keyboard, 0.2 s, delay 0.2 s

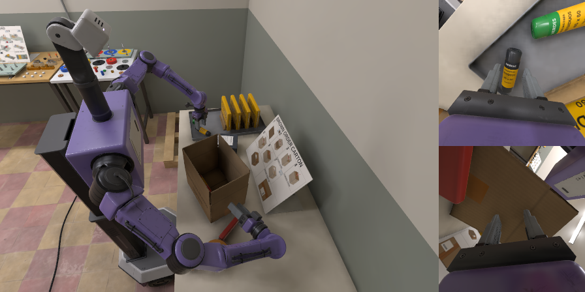R 74 823 436, -60 12 79, -61 -71 -36, 49. L -114 904 1052, 0 100 0, 62 0 79, 47. Base. Camera 961, 1 72 69, 100 -1 0

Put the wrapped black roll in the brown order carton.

L> d1 f4
